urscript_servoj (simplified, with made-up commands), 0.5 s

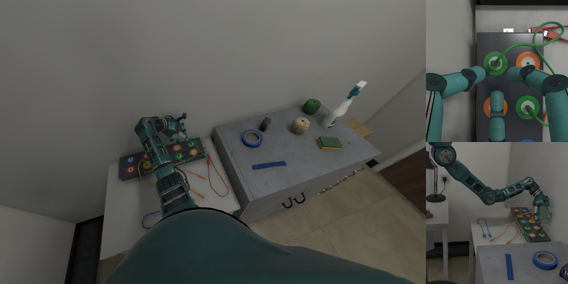R joints -17 40 70 -49 -78 -152, 635 15 118, 5 -46 -88, -90 36 -23, 30, tips 0 -25 152, 20 11 153, -19 11 152. Torso joints 653. Base. Camera 102 -17 741, 59 -14 -79, -23 -97 0
servoj([-0.2970, 0.6940, 1.2303, -0.8589, -1.3605, -2.6451])
rq_move(203)
set_thumb([0.000, -0.025, 0.152])
set_index([0.020, 0.011, 0.153])
set_middle([-0.019, 0.011, 0.152])
set_torso([0.653])
set_base([0.000, 0.000, 0.0000])

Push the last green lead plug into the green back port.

servoj([-0.2973, 0.7016, 1.2219, -0.8592, -1.3565, -2.6461])
rq_move(200)
set_thumb([0.000, -0.028, 0.153])
set_index([0.020, 0.012, 0.152])
set_torso([0.707])
set_base([0.000, 0.000, 0.0001])
